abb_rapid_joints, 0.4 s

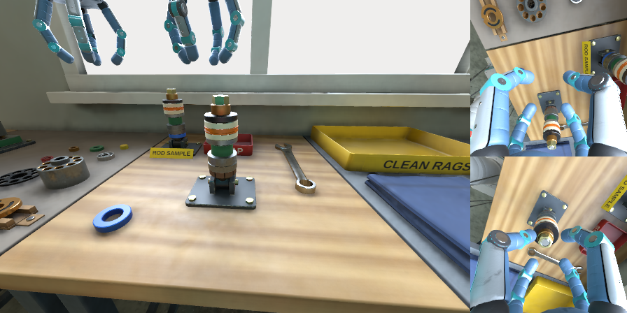R joints 121 19 -90 67 122 -85 87, 456 50 245, 0 0 -100, 94 -33 0, 46, tips 0 -30 123, 29 0 123, 0 29 123, -29 0 123. L joints 103 61 -81 85 -71 95 76, 511 256 249, -1 0 -100, 87 50 -1, 53, tips 0 33 123, 33 0 123, 0 -33 123, -33 0 123. Torso joints 385. Base. Camera 170 1 211, 91 1 -41, 1 -100 0
T_ROB_R: MoveAbsJ [120.8,19.4,-90.3,66.6,122.3,-85.3,87.5], vmax, fine, tool0;
T_ROB_R: g_MoveTo 45.7;
T_ROB_R: Set_thumb [0.0,-29.7,122.8];
T_ROB_R: Set_index [29.4,0.0,123.1];
T_ROB_R: Set_middle [0.0,29.4,123.1];
T_ROB_R: Set_ring [-29.4,0.0,123.1];
T_ROB_L: MoveAbsJ [103.1,60.7,-80.6,84.9,-70.9,95.4,76.3], vmax, fine, tool0;
T_ROB_L: g_MoveTo 52.6;
T_ROB_L: Set_thumb [0.0,33.0,123.5];
T_ROB_L: Set_index [32.8,0.0,123.4];
T_ROB_L: Set_middle [0.0,-33.0,123.2];
T_ROB_L: Set_ring [-32.8,0.0,123.4];
Set_torso [385.2];
Set_base [0.0,0.0,0.0];

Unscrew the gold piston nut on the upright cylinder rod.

T_ROB_R: MoveAbsJ [116.3,22.3,-92.2,73.3,118.6,-80.3,89.1], vmax, fine, tool0;
T_ROB_R: g_MoveTo 46.1;
T_ROB_R: Set_thumb [0.0,-29.6,122.8];
T_ROB_R: Set_index [29.9,0.0,123.5];
T_ROB_R: Set_middle [0.0,29.8,123.5];
T_ROB_R: Set_ring [-29.8,0.0,123.5];
T_ROB_L: MoveAbsJ [103.1,60.6,-80.6,84.8,-70.9,95.4,76.3], vmax, fine, tool0;
T_ROB_L: g_MoveTo 53.2;
T_ROB_L: Set_index [33.1,0.0,123.4];
T_ROB_L: Set_middle [0.0,-33.1,123.5];
T_ROB_L: Set_ring [-33.1,0.0,123.4];
Set_base [0.4,-0.1,0.1];
